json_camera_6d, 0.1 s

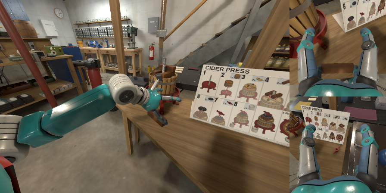R 528 -34 40, 18 9 98, 60 78 -18, 126, tips 0 -72 123, 73 0 123, 0 89 114, -89 0 114. L 80 36 423, 67 27 69, 74 -32 -59, 126, tips 0 73 123, 73 0 123, 0 -80 119, -77 0 120. Base. Head 33 30. Camera 1097, 0 -87 -50
{"right": {"position": [0.528, -0.034, 0.040], "rotation": [0.779, -0.621, -0.092, 0.599, 0.779, -0.182], "gripper": 0.126, "thumb": [0.000, -0.072, 0.123], "index": [0.073, 0.000, 0.123], "middle": [0.000, 0.089, 0.114], "ring": [-0.089, 0.000, 0.114]}, "left": {"position": [0.080, 0.036, 0.423], "rotation": [-0.060, -0.909, 0.412, 0.740, -0.318, -0.593], "gripper": 0.126, "thumb": [0.000, 0.073, 0.123], "index": [0.073, 0.000, 0.123], "middle": [0.000, -0.080, 0.119], "ring": [-0.077, 0.000, 0.120]}, "base": [0.000, 0.000, 0.000], "head": [0.578, 0.524]}

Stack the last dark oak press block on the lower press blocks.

{"right": {"position": [0.528, -0.034, 0.041], "rotation": [0.779, -0.621, -0.092, 0.599, 0.779, -0.183], "gripper": 0.126, "thumb": [0.000, -0.072, 0.123], "index": [0.072, 0.000, 0.123], "middle": [0.000, 0.089, 0.114], "ring": [-0.089, 0.000, 0.114]}, "left": {"position": [0.084, -0.009, 0.425], "rotation": [-0.063, -0.909, 0.412, 0.748, -0.316, -0.583], "gripper": 0.124, "thumb": [0.000, 0.073, 0.123], "index": [0.073, 0.000, 0.123], "middle": [0.000, -0.067, 0.125], "ring": [-0.065, 0.000, 0.126]}, "base": [0.000, 0.000, 0.000], "head": [0.580, 0.524]}
